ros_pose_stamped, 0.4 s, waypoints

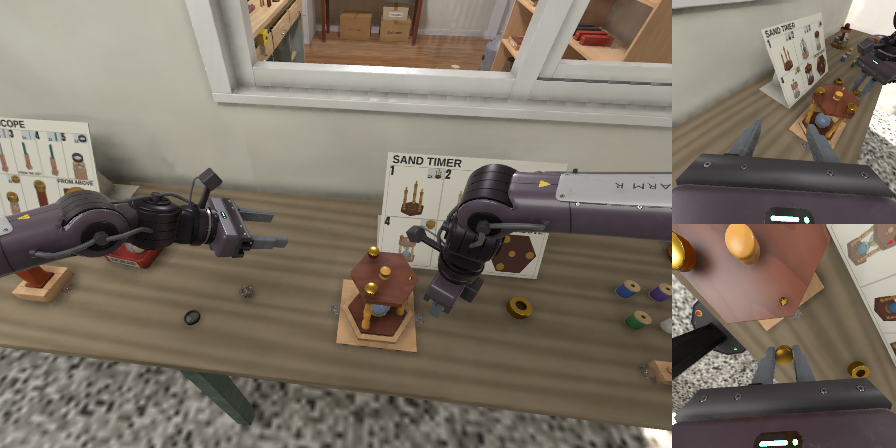R 453 -161 970, 0 0 -100, 84 -54 0, 24. L 526 173 1072, 49 -69 -53, -82 -58 1, 64. Base. Head 6 47. Camera 135 9 1524, 68 7 -73, 10 -99 0
right_pose: {position: {x: 0.4532, y: -0.1613, z: 0.9700}, orientation: {x: 0.878, y: 0.479, z: -0.001, w: 0.001}}
right_gripper: {position: 0.0240}
left_pose: {position: {x: 0.5261, y: 0.1733, z: 1.0722}, orientation: {x: 0.777, y: -0.402, z: 0.429, w: 0.225}}
left_gripper: {position: 0.0644}
base: {forward: 0.0000, left: 0.0000, turn_left: 0.000}
head: {pan: 0.104, tilt: 0.819}

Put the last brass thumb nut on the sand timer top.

right_pose: {position: {x: 0.4753, y: -0.1326, z: 1.0151}, orientation: {x: 0.610, y: 0.792, z: -0.001, w: 0.001}}
right_gripper: {position: 0.0149}
left_pose: {position: {x: 0.5262, y: 0.1734, z: 1.0724}, orientation: {x: 0.777, y: -0.402, z: 0.429, w: 0.225}}
base: {forward: -0.0002, left: -0.0001, turn_left: 0.000}
